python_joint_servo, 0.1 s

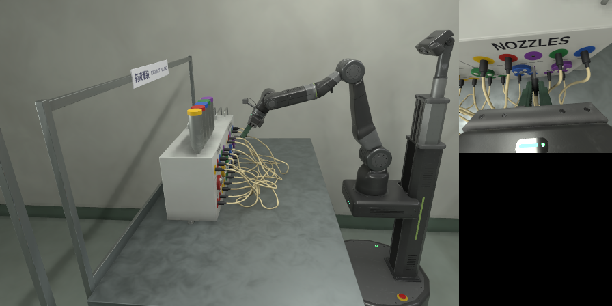R joints -5 27 74 -5 44 9, 690 -24 206, 57 -2 -82, -2 -100 1, 13. Torso joints 340. Base. Camera 566 1484 686, 12 -93 -36, -99 -11 -5
arm.servo_j([-0.088, 0.477, 1.295, -0.096, 0.765, 0.153])
arm.gripper.move(0.013)
torso.move(0.340)
base.move(0.000, 0.000, 0.000)

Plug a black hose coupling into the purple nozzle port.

arm.servo_j([-0.087, 0.484, 1.275, -0.094, 0.778, 0.150])
arm.gripper.move(0.000)
base.move(0.000, 0.000, -0.001)
